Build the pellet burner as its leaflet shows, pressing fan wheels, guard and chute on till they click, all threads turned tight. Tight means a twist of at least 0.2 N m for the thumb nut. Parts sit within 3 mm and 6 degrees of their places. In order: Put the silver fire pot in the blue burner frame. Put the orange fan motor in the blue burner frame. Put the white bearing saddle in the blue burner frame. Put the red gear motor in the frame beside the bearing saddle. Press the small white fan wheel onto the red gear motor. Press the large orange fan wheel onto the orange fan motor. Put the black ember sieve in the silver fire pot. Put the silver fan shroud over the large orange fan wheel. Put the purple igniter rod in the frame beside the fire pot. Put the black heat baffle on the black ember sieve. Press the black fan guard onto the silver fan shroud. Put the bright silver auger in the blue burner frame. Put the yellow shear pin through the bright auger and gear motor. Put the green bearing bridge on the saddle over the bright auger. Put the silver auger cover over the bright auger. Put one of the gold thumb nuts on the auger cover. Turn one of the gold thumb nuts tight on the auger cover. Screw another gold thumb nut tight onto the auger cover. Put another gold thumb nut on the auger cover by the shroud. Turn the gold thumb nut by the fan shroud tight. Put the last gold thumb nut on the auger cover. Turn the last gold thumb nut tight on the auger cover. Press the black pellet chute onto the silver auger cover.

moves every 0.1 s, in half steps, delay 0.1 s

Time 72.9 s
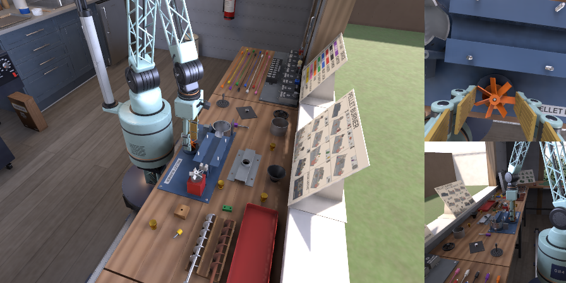C541 R480688465500600500470500404073e443501511

hold
hold
R500494500
R500480500
R500466500
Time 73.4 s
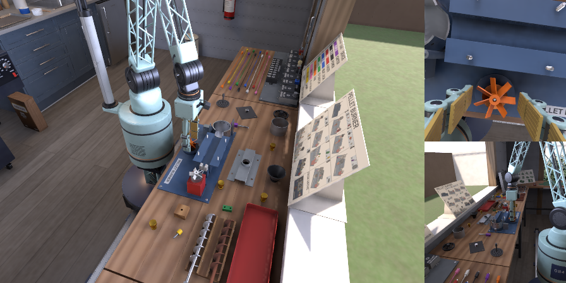C541 R480688465500600500471500404082e442501511

R500454500
R500450500
R500454500
R501470498
